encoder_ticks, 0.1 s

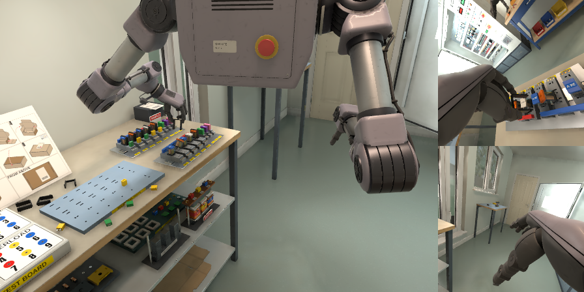R joints -46 11 139 17 -26 17, 316 -239 211, 45 38 -81, 89 -17 42, 96, tips 15 -12 123, 26 105 124, 5 106 125, -16 106 122, -40 102 103. L joints -5 48 103 84 -69 -85, 429 386 153, 31 -3 -95, -12 99 -7, 21, tips 14 -17 126, 22 -63 127, 5 -43 115, -11 -40 67, -27 -38 60. Torso joints 641. Base. Camera -769 -149 655, 86 26 -44, 27 -96 -3
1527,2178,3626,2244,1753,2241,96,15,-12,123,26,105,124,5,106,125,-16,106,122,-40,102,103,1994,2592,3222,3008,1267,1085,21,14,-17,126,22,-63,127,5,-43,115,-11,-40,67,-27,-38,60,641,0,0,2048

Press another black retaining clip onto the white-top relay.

1527,2178,3626,2244,1753,2241,96,15,-12,123,26,105,124,5,106,125,-16,106,122,-40,102,103,2018,2546,3162,3062,1297,858,6,16,-29,125,21,-53,124,5,-43,114,-11,-39,66,-27,-38,60,641,0,0,2048
